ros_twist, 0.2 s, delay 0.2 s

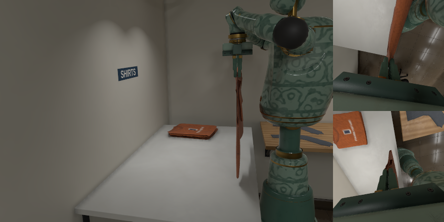R 256 -327 537, 0 0 -100, -100 0 0, 4. L 252 313 533, -1 1 -100, -100 0 1, 4. Base. Camera 227 1394 623, 28 -94 -21, -96 -28 -5

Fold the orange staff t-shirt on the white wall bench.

right_twist: {linear: {x: 0.037, y: 0.000, z: -0.035}, angular: {x: 0.00, y: 0.00, z: 0.00}}
right_gripper: {position: 0.001}
left_twist: {linear: {x: 0.035, y: 0.000, z: -0.035}, angular: {x: 0.00, y: 0.00, z: 0.00}}
left_gripper: {position: 0.001}
cmd_vel: {linear: {x: 0.000, y: 0.000}, angular: {z: 0.00}}
